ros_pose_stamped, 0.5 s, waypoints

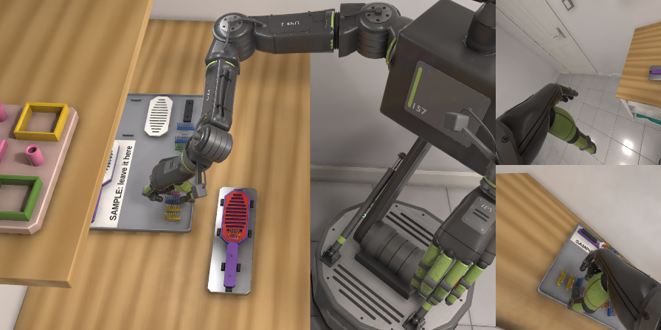R 562 -354 37, 0 0 -100, 66 -75 0, 22, tips 16 21 106, 17 72 107, 6 43 74, -10 40 66, -21 39 60. L 463 200 351, 0 0 -100, -100 0 0, 96, tips 15 12 123, 21 -106 124, 4 -106 125, -13 -107 122, -28 -104 102. Base. Camera 938 279 1087, -43 -44 -79, -70 71 -1
right_pose: {position: {x: 0.5616, y: -0.3539, z: 0.0366}, orientation: {x: 0.936, y: 0.352, z: 0.001, w: 0.001}}
right_gripper: {position: 0.0215}
right_thumb: {thumb_x: 0.0165, thumb_y: 0.0212, thumb_z: 0.1065}
right_index: {index_x: 0.0166, index_y: 0.0721, index_z: 0.1075}
right_middle: {middle_x: 0.0058, middle_y: 0.0434, middle_z: 0.0740}
right_ring: {ring_x: -0.0095, ring_y: 0.0404, ring_z: 0.0656}
right_little: {little_x: -0.0214, little_y: 0.0392, little_z: 0.0596}
left_pose: {position: {x: 0.4635, y: 0.2003, z: 0.3515}, orientation: {x: 0.707, y: -0.707, z: -0.001, w: 0.001}}
left_gripper: {position: 0.0960}
left_thumb: {thumb_x: 0.0150, thumb_y: 0.0120, thumb_z: 0.1231}
left_index: {index_x: 0.0211, index_y: -0.1056, index_z: 0.1242}
left_middle: {middle_x: 0.0040, middle_y: -0.1062, middle_z: 0.1253}
left_ring: {ring_x: -0.0125, ring_y: -0.1069, ring_z: 0.1215}
left_little: {little_x: -0.0281, little_y: -0.1044, little_z: 0.1022}
base: {forward: 0.0000, left: 0.0000, turn_left: 0.000}

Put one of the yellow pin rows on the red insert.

right_pose: {position: {x: 0.5606, y: -0.3520, z: 0.0140}, orientation: {x: 0.934, y: 0.356, z: 0.001, w: 0.000}}
right_thumb: {thumb_x: 0.0164, thumb_y: 0.0213, thumb_z: 0.1064}
right_index: {index_x: 0.0171, index_y: 0.0725, index_z: 0.1072}
right_middle: {middle_x: 0.0057, middle_y: 0.0434, middle_z: 0.0741}
right_ring: {ring_x: -0.0096, ring_y: 0.0408, ring_z: 0.0654}
right_little: {little_x: -0.0208, little_y: 0.0393, little_z: 0.0590}
left_pose: {position: {x: 0.4634, y: 0.2002, z: 0.3515}, orientation: {x: 0.707, y: -0.707, z: 0.000, w: 0.001}}
base: {forward: 0.0000, left: 0.0001, turn_left: 0.000}
